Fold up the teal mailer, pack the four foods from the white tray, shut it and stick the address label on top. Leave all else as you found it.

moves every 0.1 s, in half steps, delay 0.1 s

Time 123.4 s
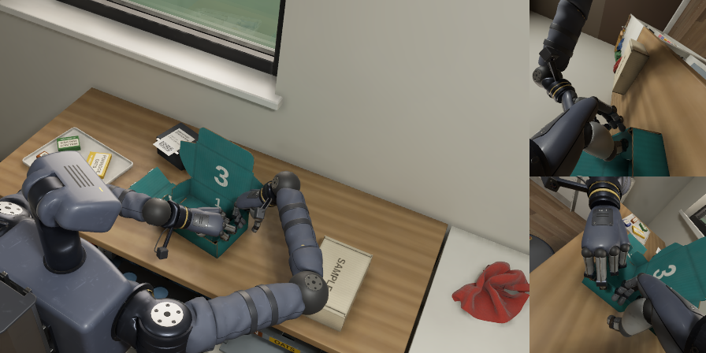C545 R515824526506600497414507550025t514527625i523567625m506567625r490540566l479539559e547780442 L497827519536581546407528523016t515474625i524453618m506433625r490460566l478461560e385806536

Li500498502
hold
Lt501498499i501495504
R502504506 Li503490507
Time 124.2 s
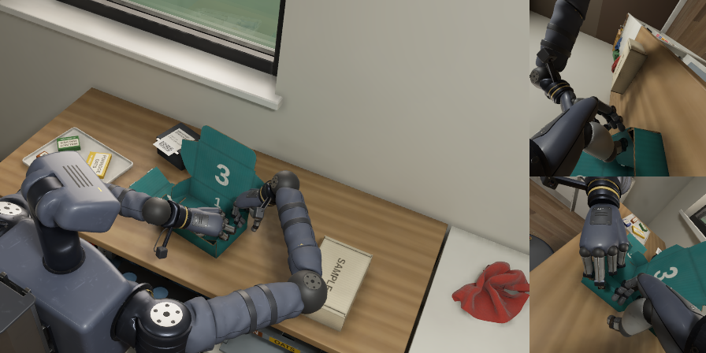C545 R514824527507600497414507550025t514527625i523567625m506567625r490540566l479539559e547780442 L496827519535582546406527523016t515472624i523449619m506433625r490460566l478461560e385806536

Lt500501501i505478508
Li504477507
Li499490502
Lt506500501i497504499m501504500
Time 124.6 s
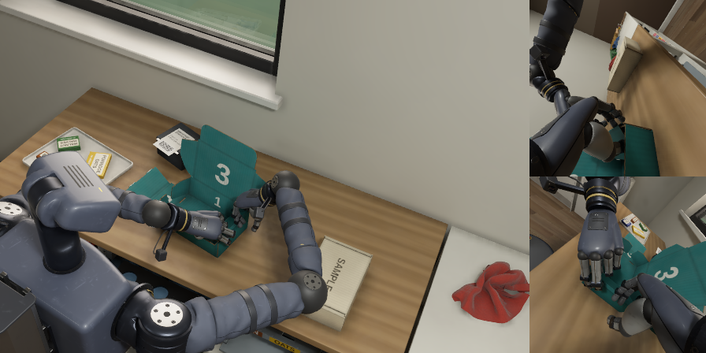C545 R515825527506600497414507550025t514527625i523567625m506567625r490540566l479539559e547780442 L496831520533583546406525523032t509474624i527424628m506429626r490460566l478461560e384807535

Lt508499500i497509497m500506499
Lt509499501i498508498m500507499
R499502503501502502500t501499499i500501500m500501500 L499514503t510499500m500508498
R489496499501504504500 L494510502t511499500
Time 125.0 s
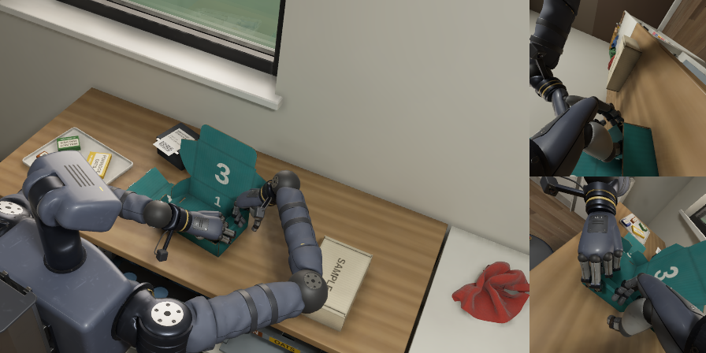C545 R515824527506600497414507550025t514527625i523567625m506567625r490540566l479539559e547780442 L496831520532583546406524523028t510474624i524432626m507429626r490460566l478461560e385807535

R480490498501508504500t500497500i500502500m500502500 L492506501t512499500m499508498
R473488501504510505500m500502500 L489500499t512498500m499509497
R468488504504510507500t500497500i500503500m500503500 L487496500t511497500m499509497
R467492509504508507500 L489492499t509497500m499509497
